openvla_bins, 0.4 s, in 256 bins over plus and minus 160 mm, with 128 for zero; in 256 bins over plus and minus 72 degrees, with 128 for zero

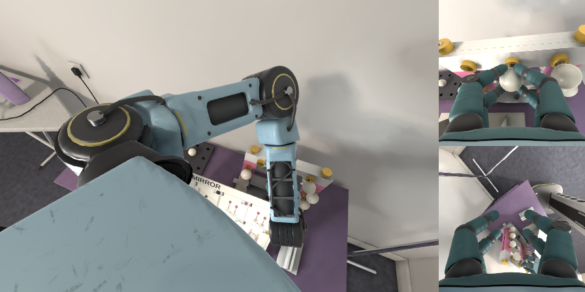R 484 254 335, 0 56 83, -84 45 -30, 39, tips 18 -27 131, 19 28 131, -19 27 131, -19 -27 131. L 212 111 626, 27 -37 89, 92 37 -13, 8, tips 20 10 129, 19 -14 130, -19 -15 130, -19 13 130. Base. Head 52 56. Camera 1604, 0 -56 -83

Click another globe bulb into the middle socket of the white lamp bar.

128 129 127 128 128 128 88 128 128 128 128 128 128 128 128 128 128 128 128 131 122 134 128 128 128 0 128 128 128 128 128 128 128 128 128 128 128 128 128 128 128 128 128
